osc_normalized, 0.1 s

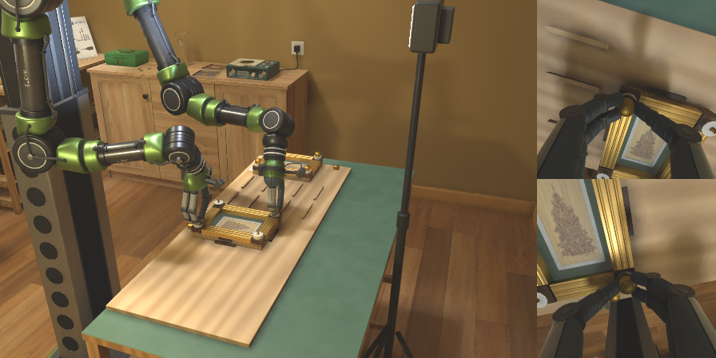R 374 -99 888, -2 -7 -100, -18 -98 8, 13, tips 0 -16 144, 12 13 146, -12 13 146. L 561 7 887, -1 8 -100, 8 -99 -8, 12, tips 0 17 144, 12 -12 146, -12 -13 146. Camera 888 -1212 1572, -25 87 -43, 96 27 -1

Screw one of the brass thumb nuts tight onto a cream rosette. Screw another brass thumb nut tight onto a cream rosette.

[0.000, 0.000, 0.000, -0.002, -0.002, -0.302, 1.00, 0.000, 0.000, 0.000, 0.000, -0.009, 0.000, 0.000, 0.000, 0.000, 0.000, 0.000, 0.000, -0.005, 0.006, -0.313, 1.00, 0.000, 0.000, 0.000, 0.000, -0.008, 0.002, 0.000, 0.000, 0.000]
